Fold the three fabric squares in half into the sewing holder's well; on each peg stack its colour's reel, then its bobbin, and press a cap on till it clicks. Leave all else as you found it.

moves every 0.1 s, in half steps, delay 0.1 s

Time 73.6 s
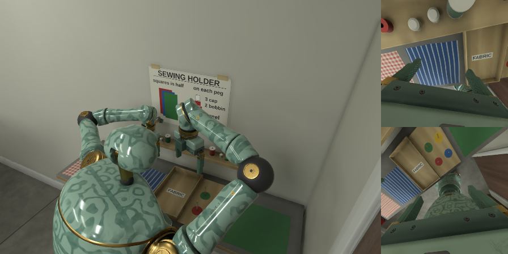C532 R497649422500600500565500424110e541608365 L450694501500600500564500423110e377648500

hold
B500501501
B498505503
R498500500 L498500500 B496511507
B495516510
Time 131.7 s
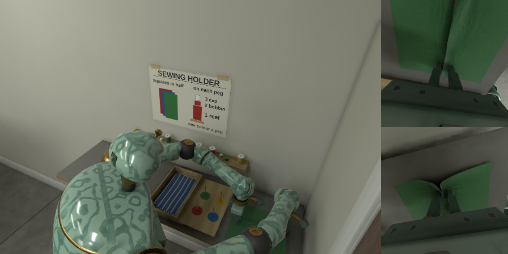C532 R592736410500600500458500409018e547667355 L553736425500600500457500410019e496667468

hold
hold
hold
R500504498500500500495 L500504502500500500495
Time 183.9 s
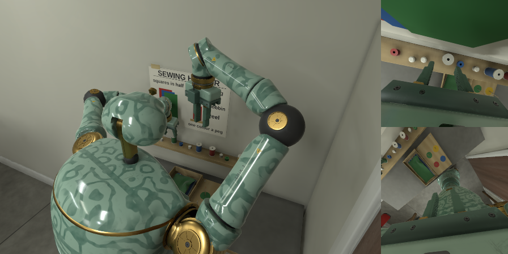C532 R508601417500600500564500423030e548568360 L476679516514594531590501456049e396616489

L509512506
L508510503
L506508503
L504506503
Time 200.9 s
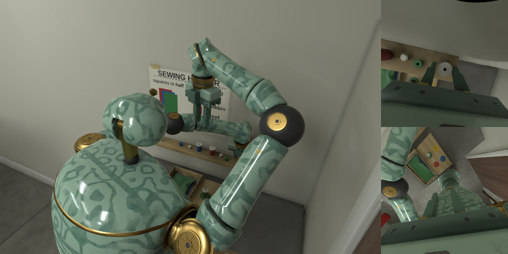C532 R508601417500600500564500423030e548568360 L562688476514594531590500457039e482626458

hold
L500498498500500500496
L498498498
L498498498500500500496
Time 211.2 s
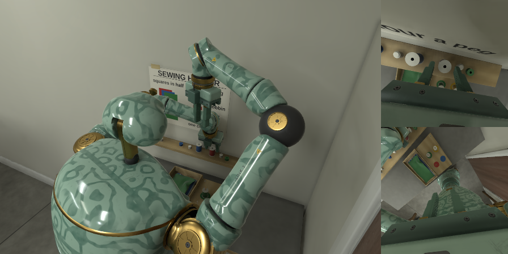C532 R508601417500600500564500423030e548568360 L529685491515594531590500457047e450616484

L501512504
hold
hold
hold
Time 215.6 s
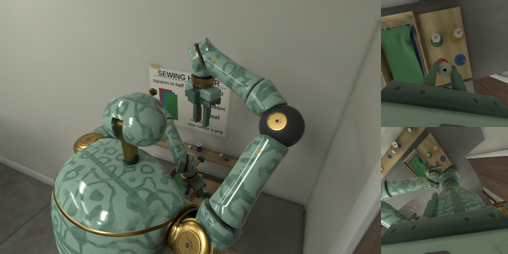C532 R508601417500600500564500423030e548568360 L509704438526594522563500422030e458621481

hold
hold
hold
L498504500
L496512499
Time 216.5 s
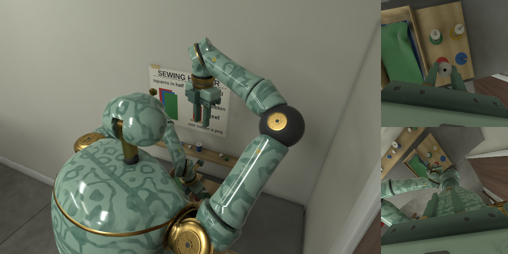C532 R508601417500600500564500423030e548568360 L509709437527594521562500422030e459625481

L500512500
L500508500
L500506500
L498506500
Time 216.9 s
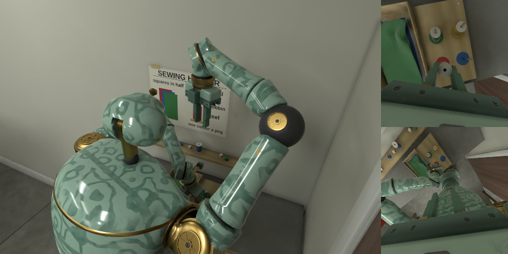C532 R508601417500600500564500423030e548568360 L508712437527594521562500422030e459628481

L498506500
L498506498
L498506498
L498506498
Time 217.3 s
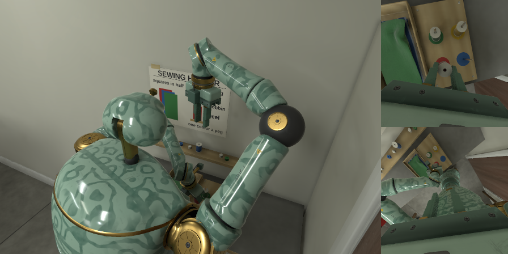C532 R508601417500600500564500423030e548568360 L509713437527594521562500422030e459629481

hold
hold
L496500497
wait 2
L498506498
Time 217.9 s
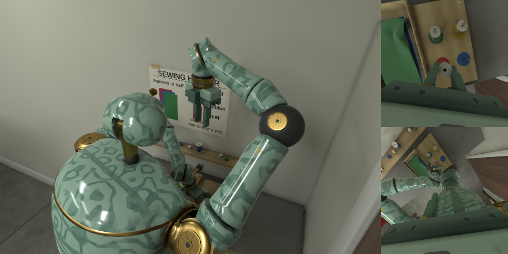C532 R508601417500600500564500423030e548568360 L509714437528594522562500422030e459629481

L498512498
L496518497
L496526497
L496530497
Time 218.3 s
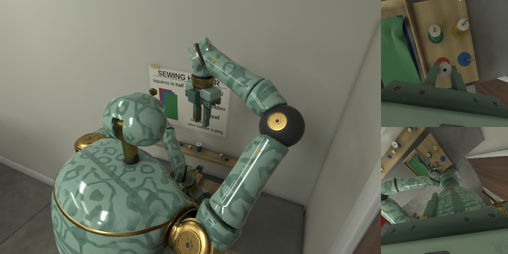C532 R508601417500600500564500423030e548568360 L509716437527594522562500422030e459631480

L496530497
L496528497
L496528497
L496526497
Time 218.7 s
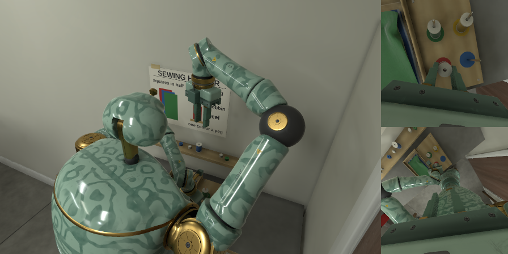C532 R508601417500600500564500423030e548568360 L509722437528594522562500422030e459636480

L496522497
L496516497
L496510497
L496506497
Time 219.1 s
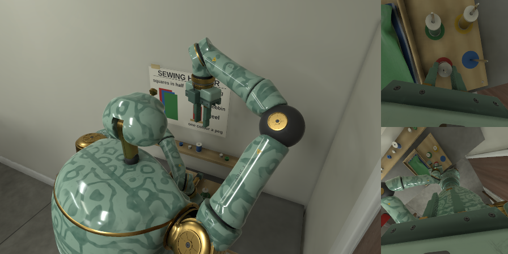C532 R508601417500600500564500423030e548568360 L509727437528594521562500422030e459640479

hold
hold
hold
L496500499500500502517
hold
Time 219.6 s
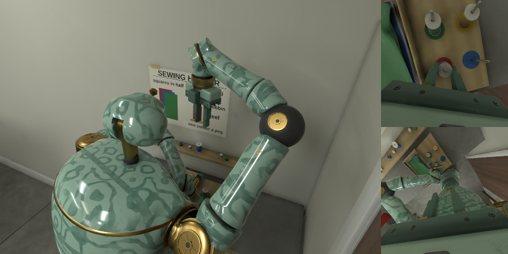C532 R508601417500600500564500423030e548568360 L509728437527594521562500422030e459641479

L496500497500500500500
hold
hold
hold
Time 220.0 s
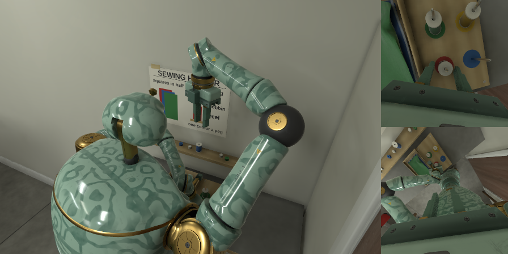C532 R508601417500600500564500423030e548568360 L508728437527594521562500422047e459641479

L500490500
L500482500
L500474500
L500466500
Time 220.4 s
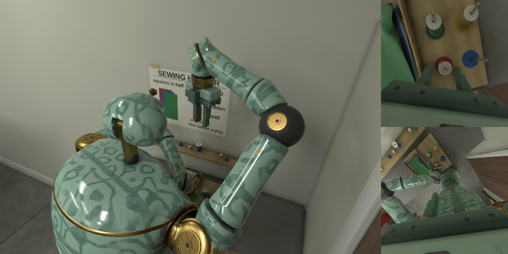C532 R508601417500600500564500423030e548568360 L508725437527594521562500422047e459639479

L500456498
L498444498
L498426500500498500500e499436504
L497412506500496500500
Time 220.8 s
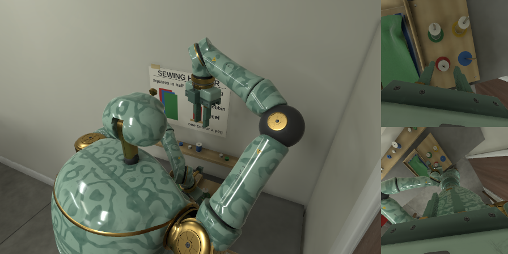C532 R508601417500600500564500423030e548568360 L508715437527594521562500422047e459633480

L494406523500490500500
L491410543500482502500
L490420559500478502500
L490430569500476502500
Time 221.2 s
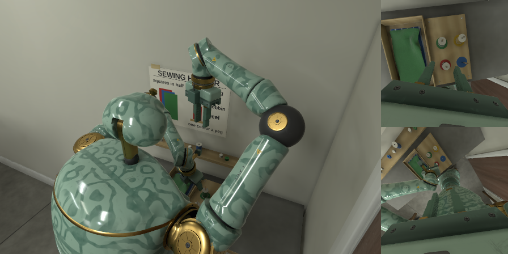C532 R508601417500600500564500423030e548568360 L507696443525594524569500428047e454616483

L493442576500478500500
L497452581500480500500
L499458587502480500500
L502462594502480502500
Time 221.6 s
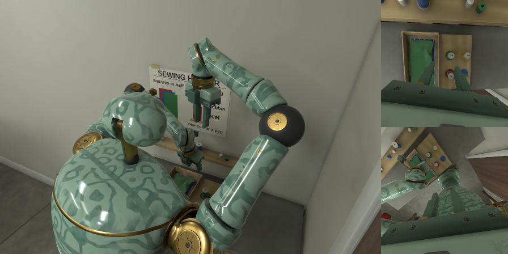C532 R508601417500600500564500423030e548568360 L506684460521594527580500440047e441607486

L506468596500482502500
L510474599500482500500
L511484593502484500500
L512494585502488500500
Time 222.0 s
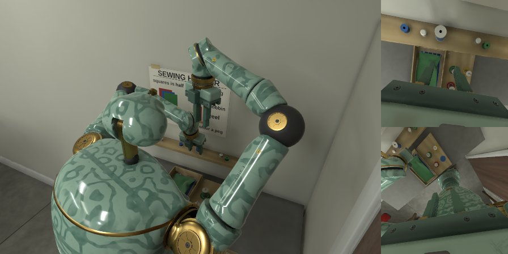C532 R508601417500600500564500423030e548568360 L508678481516594529587500451047e433606488

L511506567502492500500
L510514550502496498500
L508516534500498498500
L506512525500498500500
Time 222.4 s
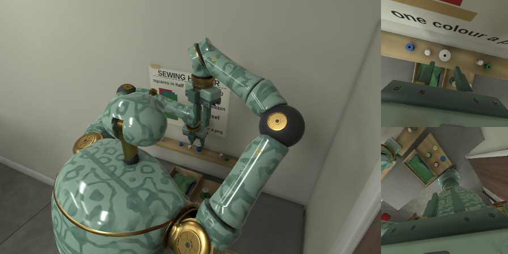C532 R508601417500600500564500423030e548568360 L510679494515594530590500455047e432609489

L505510519502498500500
L504508513
hold
L500500502
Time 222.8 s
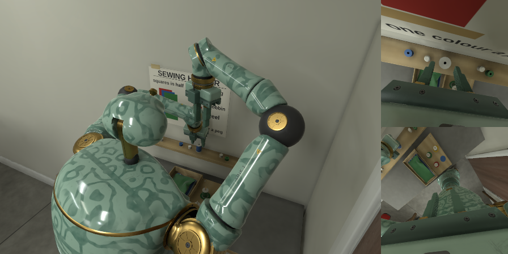C532 R508601417500600500564500423030e548568360 L511681498514594531590501456047e433612490

hold
hold
L500504500
L502508502
L503514505
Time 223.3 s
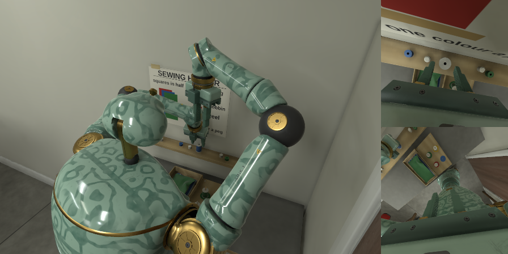C532 R508601417500600500564500423030e548568360 L511682498515594531590500456047e433612490

L503518505
L501520506
L501518506
L501514504
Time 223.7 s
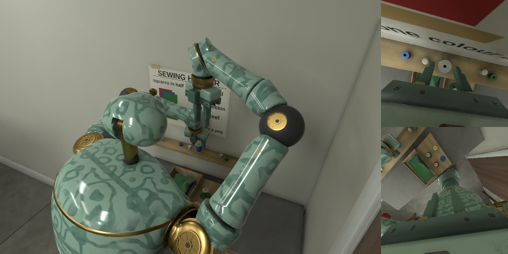C532 R508601417500600500564500423030e548568360 L512686500514594531590501456047e434614490

L502510502
hold
hold
hold
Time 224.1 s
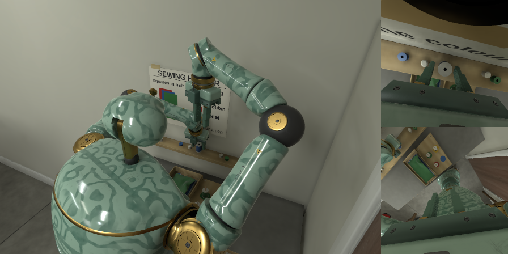C532 R508601417500600500564500423030e548568360 L513688500515594531590500456047e435616490

L500500500500500500496
hold
L500500498500500500496
hold
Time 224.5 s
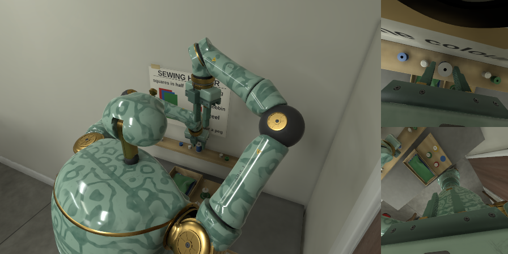C532 R508601417500600500564500423030e548568360 L513688500515594531590500456038e435616490

L500498500500500500496
hold
L498498500500500500496
hold
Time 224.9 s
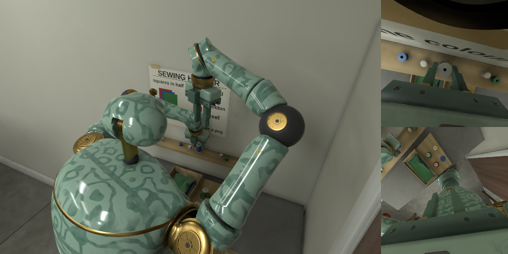C532 R508601417500600500564500423030e548568360 L513688500515594531590500456031e435616490

L500500498500500500496
L500500498
L500500498500500500496
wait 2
L498490500
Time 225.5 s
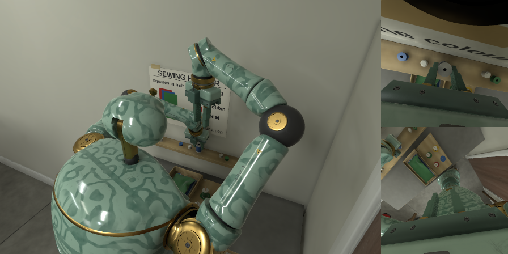C532 R508601417500600500564500423030e548568360 L513688500515594531590500456030e435616490

L498482498
L497478491
L492480485
L488482465
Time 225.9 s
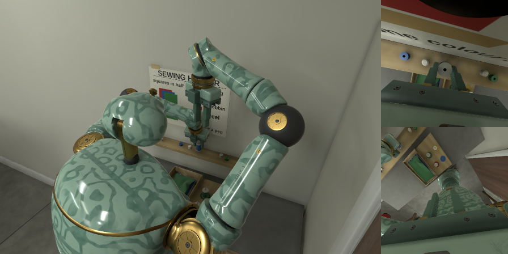C532 R508601417500600500564500423030e548568360 L512685500515594531590500456030e434614490

L485488445
L498496427500506500500
L516504418500514500500
L533512412500522500500
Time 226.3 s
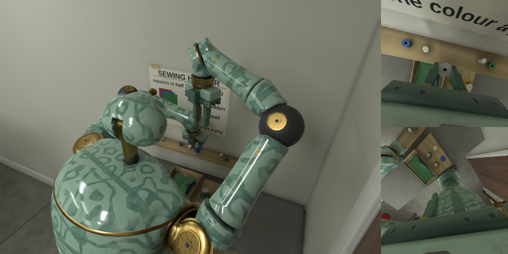C532 R507601417500600500564500423030e548568360 L510683489515594531589500455030e434611489

L542518410498524500500
L540520407498522500500
L536520407500522500500
L532522406500520500500
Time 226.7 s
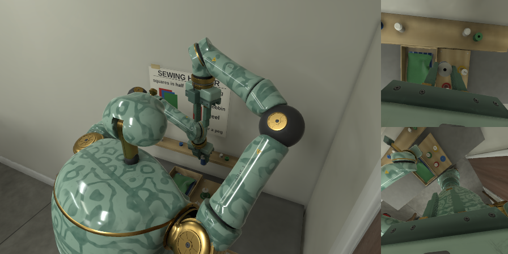C532 R508601417500600500564500423030e548568360 L518687470520594528581501441030e445612486

L530524408498518500500
L525526409498516498500
L521528410500516498500
L516532418500516500500
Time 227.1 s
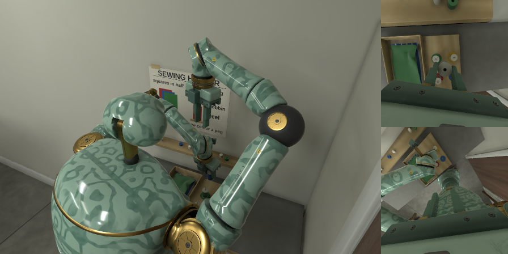C532 R508601417500600500564500423030e548568360 L524692450523594525572500431030e458614480

L512534427500514500500
L506532442498510500500
L503528456498508500500
L499524469500506500500
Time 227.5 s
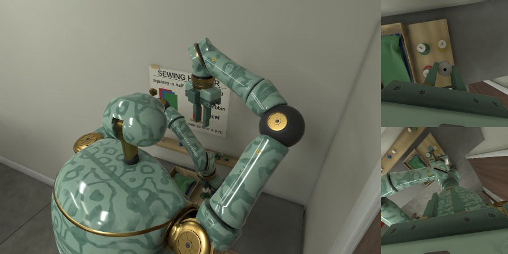C532 R508601417500600500564500423030e548568360 L527699434526594523565500424030e469619473

L500518478500504500500
L499512482500504500500
L500508488
L499504494
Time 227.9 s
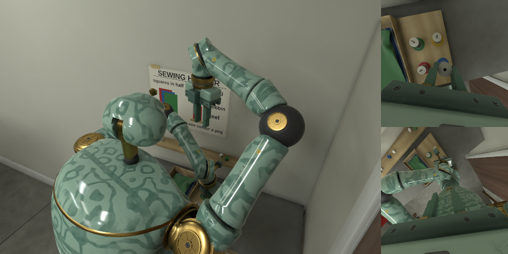C532 R508601417500600500564500423030e548568360 L527703429526594521562500422030e472622470

hold
hold
L498506498
L498512498500500498500
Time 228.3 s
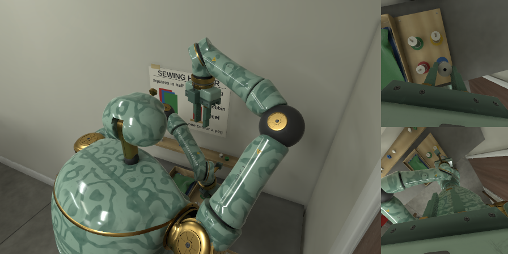C532 R508601417500600500564500423030e548568360 L527704428526594521562500422030e472622470

L498518498
L498524498498500498500
L498524498
L500520500
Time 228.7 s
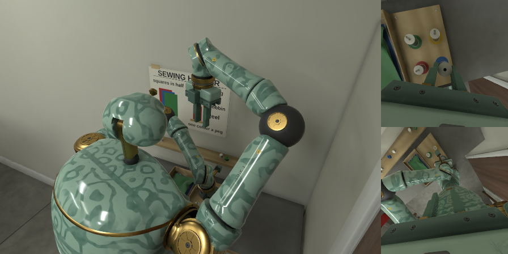C532 R508601417500600500564500423030e548568360 L527709428528594521562499422030e473626470

L500510500
L500504500
L498502500
L498504500
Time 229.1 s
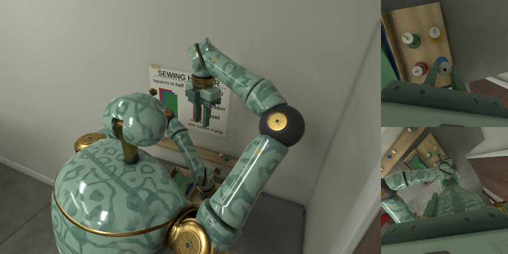C532 R508601417500600500564500423030e548568360 L527711428528594521562499422030e473628470

L498506500
L500508498
L498508498
L499508496
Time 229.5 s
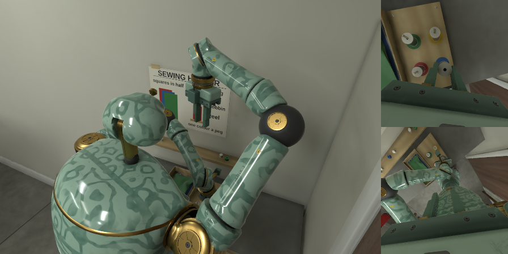C532 R508601417500600500564500423030e548568360 L527712428528594521562499422030e473629469

L499506496
L499506496
hold
hold
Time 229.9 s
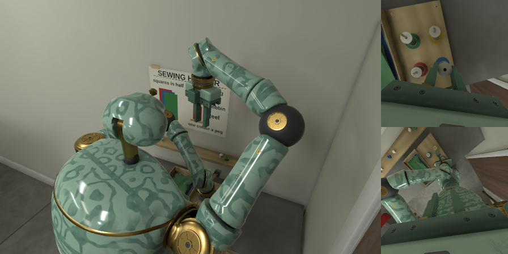C532 R508601417500600500564500423030e548568360 L527714428528594521562499422030e473630469

hold
L499504496
L499512496
L499520496
L498526498
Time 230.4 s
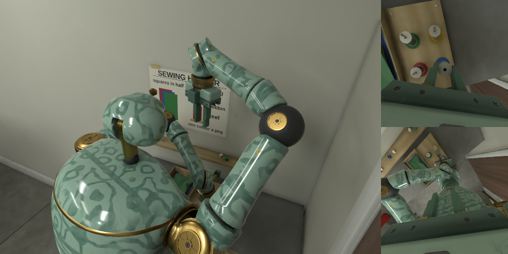C532 R508601417500600500564500423030e548568360 L527715428528594521562499422030e473631469

L496528497
L496530497
L497530495
L499528496
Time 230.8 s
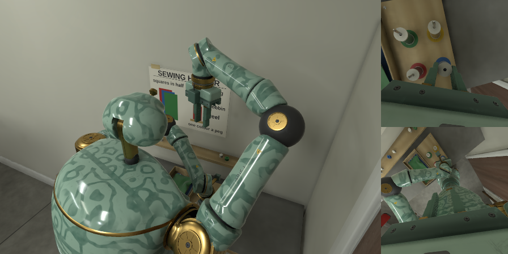C532 R508601417500600500564500423030e548568360 L527721428528594521562499422030e473636469

L497524495
L497520495
L497516495
L497512495
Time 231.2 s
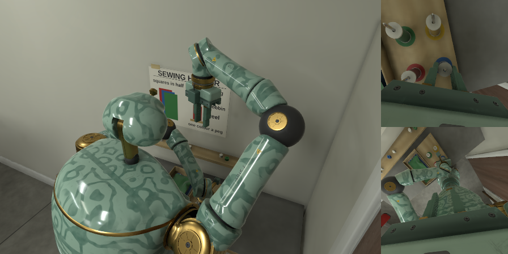C532 R508601417500600500564500423030e548568360 L527726428528594521562499422030e473640468

hold
hold
hold
L496502497500500502517
hold
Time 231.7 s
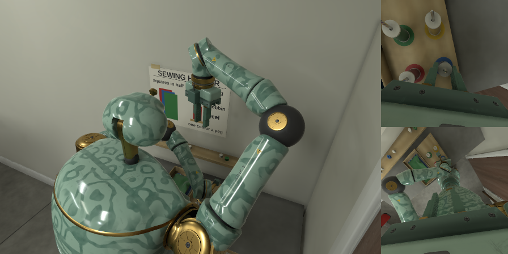C532 R508601417500600500564500423030e548568360 L527728428528594521562499422030e473641468

L498502498
hold
hold
hold
L500490500
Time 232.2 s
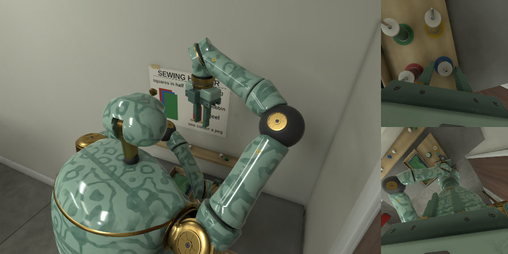C532 R508601417500600500564500423030e548568360 L527728428527594521562499422047e473641467

L500482500
L500474500
L500466498
L499454496
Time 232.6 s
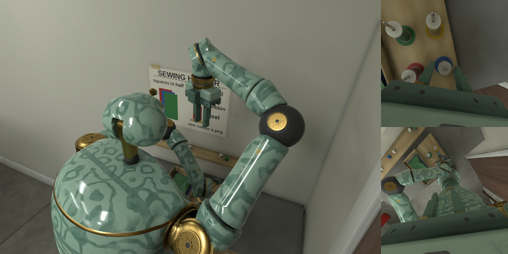C532 R508601417500600500564500423030e548568360 L526725428527594521562499422047e473639468

L498442498
L500426500
L501412504500498500496
L505406521500492500500
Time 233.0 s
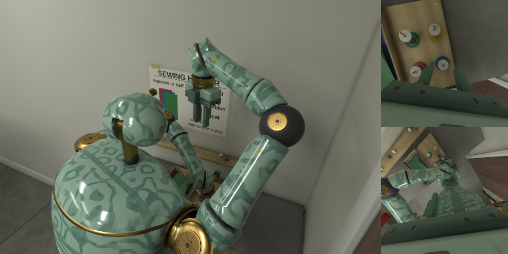C532 R508601417500600500564500423030e548568360 L526713428527594521562499422047e473630470

L510406538500486502496
L516416551502484502500
L518428560502484502496
L521442568500484500500
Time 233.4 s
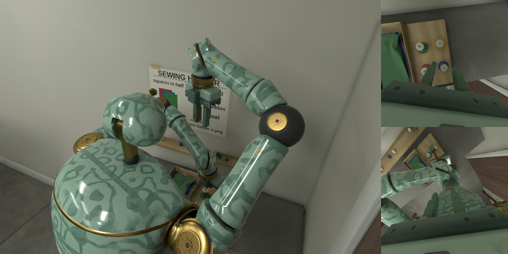C532 R508601417500600500564500423030e548568360 L528693435525594523568500427039e469615472

L526452575500484500496
L528458586500484500500
L533462591500486500496
L533472593502488500500
